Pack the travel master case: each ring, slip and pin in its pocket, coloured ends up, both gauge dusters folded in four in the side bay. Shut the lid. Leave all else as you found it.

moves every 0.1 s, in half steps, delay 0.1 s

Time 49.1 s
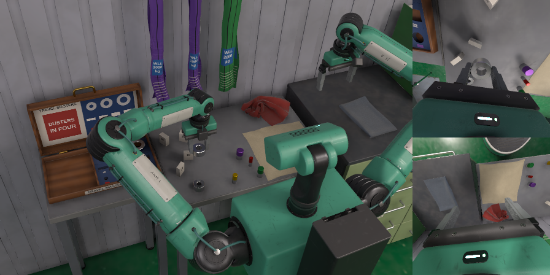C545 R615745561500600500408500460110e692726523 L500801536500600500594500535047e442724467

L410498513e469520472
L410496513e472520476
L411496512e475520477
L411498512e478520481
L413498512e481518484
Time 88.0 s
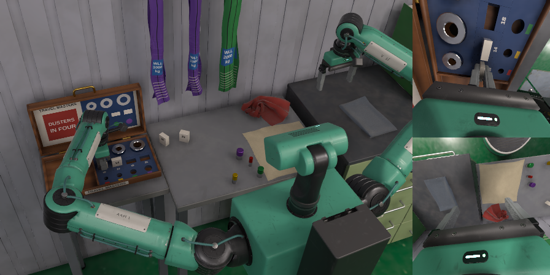C545 R615745561500600500408500460110e692726523 L418816526500600500535500406009e415755433

L501512498
L501514498
L500500500500500500500
L501500498
hold
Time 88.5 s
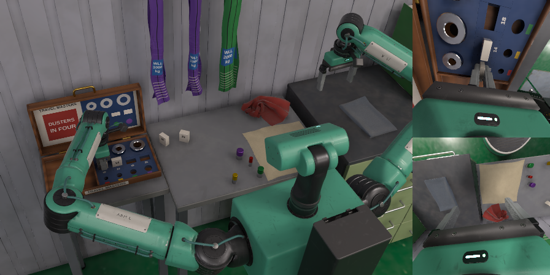C545 R615745561500600500408500460110e692726523 L418816526500600500535500406009e415755433

hold
hold
hold
L501500498498500499510
L502500496498502499509
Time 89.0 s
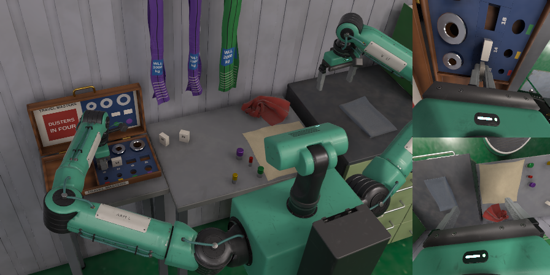C545 R615745561500600500408500460110e692726523 L418816526500600500535500406009e415755433

hold
hold
hold
hold
L500486500
L502472501
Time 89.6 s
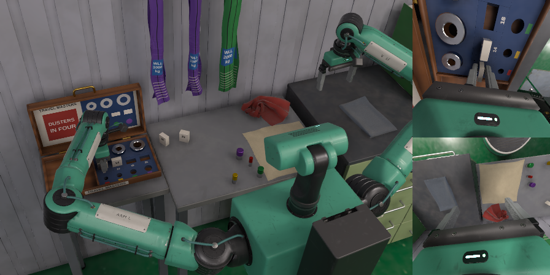C545 R615745561500600500408500460110e692726523 L419816525500600500534499406018e415755433

L503450499502498501500
L504436500502494501503
L514442504503486499500
L525462507501476498505e508480512
L531480510503470497500e507482514
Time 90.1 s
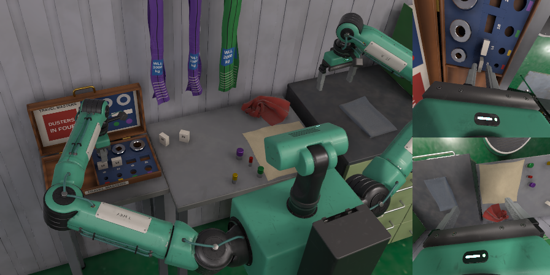C545 R615745561500600500408500460110e692726523 L420803526501600501541501409024e416752433

L533490511503468497500
L533494511503468497500
L533494511503470497506
L531496510503470497500
L531496510503468497503
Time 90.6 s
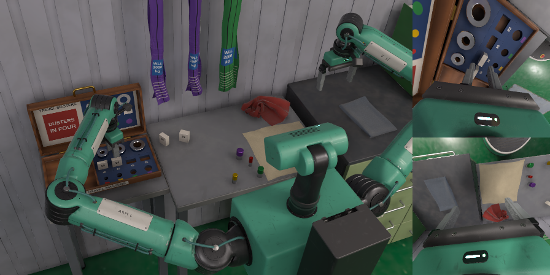C545 R615745561500600500408500460110e692726523 L429801530502600505566502425030e417749435

L531494510503468497500
L531494510503470497503
L531494510503470497500
L531496510503468497503e506488511
L531496510503468497500
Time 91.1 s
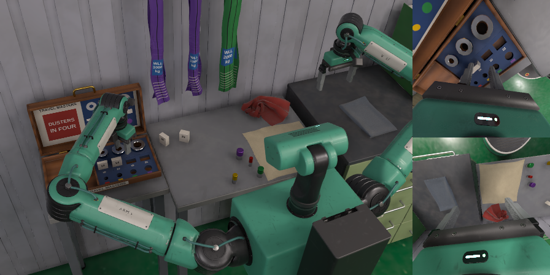C545 R615745561500600500408500460110e692726523 L437800533503600508585502447039e417748437

L531494510503470497503
L531496510503470497500
L530496512503468497500
L529496513505468498500
L529496513504470500500
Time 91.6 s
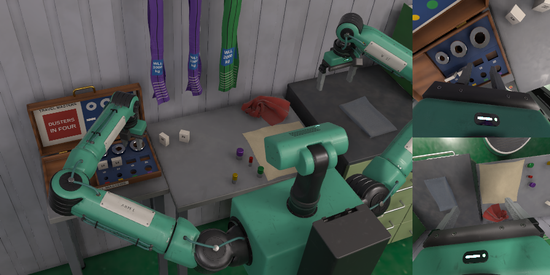C545 R615745561500600500408500460110e692726523 L445799537503599513597501475042e419745440

L529498518506470501500e512484521
L529500522506470501500
L527500522507470503500
L527502522507470503500
L527502522506470501500
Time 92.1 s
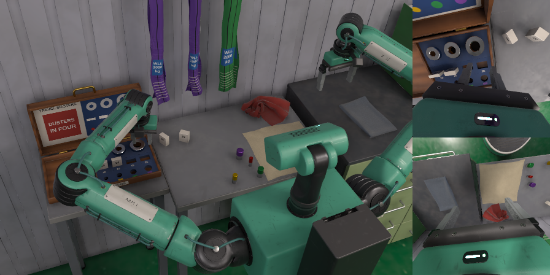C545 R615745561500600500408500460110e692726523 L453799542497598518600503503042e422742445

L527502523506470501500
L527500523507468503500
L527500522507468503500e522482534
L527500522505470503500e523482535
L527500522505470503500e523486535
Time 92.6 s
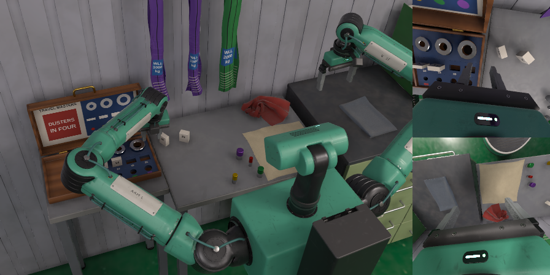C545 R615745561500600500408500460110e692726523 L460800549489597522595503532042e426738452

L527502522508470502500e523488535
L527500522508470502500
L526500521507470503500
L526500521505468503500
L527500522506468501500
